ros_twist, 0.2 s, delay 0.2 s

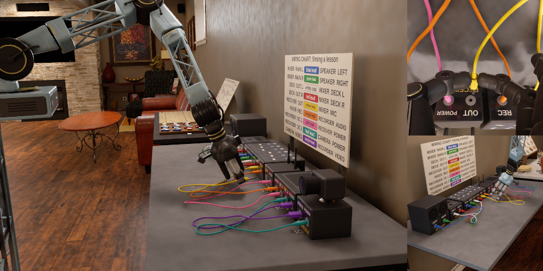R 781 -203 39, 42 -2 -91, 15 99 5, 7, tips 0 -17 158, 30 94 177, 0 13 161, -30 94 177. Camera 285 -1398 469, 29 94 -20, 95 -30 -3

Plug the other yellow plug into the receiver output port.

twist: {linear: {x: 0.060, y: -0.012, z: -0.012}, angular: {x: -0.01, y: 0.04, z: 0.00}}
gripper: {position: 0.000}
thumb: {thumb_x: 0.000, thumb_y: 0.000, thumb_z: 0.000}
index: {index_x: 0.000, index_y: 0.000, index_z: 0.000}
middle: {middle_x: 0.000, middle_y: 0.000, middle_z: 0.000}
ring: {ring_x: 0.000, ring_y: 0.000, ring_z: 0.000}
